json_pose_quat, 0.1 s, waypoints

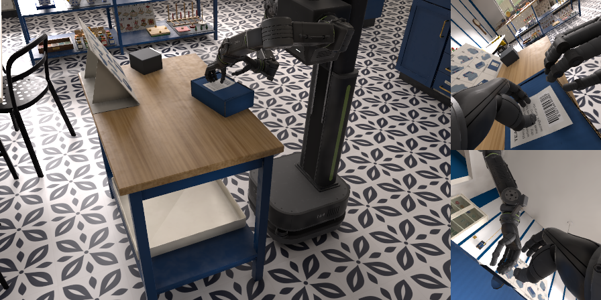R 343 -95 898, 95 7 -29, 29 3 96, 32, tips 12 17 104, 18 61 105, 3 61 105, -10 62 102, -23 63 92. L 416 -73 872, -10 -4 -99, -44 90 0, 21, tips 13 -24 104, 18 -58 105, 4 -59 105, -11 -61 102, -23 -63 91. Base. Camera 1010 1379 1651, -32 -74 -59, -92 39 0
{"right": {"position": [0.343, -0.095, 0.898], "rotation": [0.408, 0.544, 0.591, 0.433], "gripper": 0.032, "thumb": [0.012, 0.017, 0.104], "index": [0.018, 0.061, 0.105], "middle": [0.003, 0.061, 0.105], "ring": [-0.010, 0.062, 0.102], "little": [-0.023, 0.063, 0.092]}, "left": {"position": [0.416, -0.073, 0.872], "rotation": [0.052, 0.224, -0.973, 0.011], "gripper": 0.021, "thumb": [0.013, -0.024, 0.104], "index": [0.018, -0.058, 0.105], "middle": [0.004, -0.059, 0.105], "ring": [-0.011, -0.061, 0.102], "little": [-0.023, -0.063, 0.091]}, "base": [0.000, 0.000, 0.000]}

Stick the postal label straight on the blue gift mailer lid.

{"right": {"position": [0.320, -0.096, 0.888], "rotation": [0.401, 0.543, 0.600, 0.430], "gripper": 0.026, "thumb": [0.012, 0.021, 0.104], "index": [0.018, 0.059, 0.104], "middle": [0.004, 0.061, 0.105], "ring": [-0.010, 0.057, 0.102], "little": [-0.023, 0.058, 0.092]}, "left": {"position": [0.385, -0.081, 0.877], "rotation": [0.052, 0.225, -0.973, 0.012], "gripper": 0.030, "thumb": [0.013, -0.018, 0.104], "index": [0.018, -0.061, 0.106], "middle": [0.004, -0.061, 0.105]}, "base": [0.000, -0.001, 0.000]}
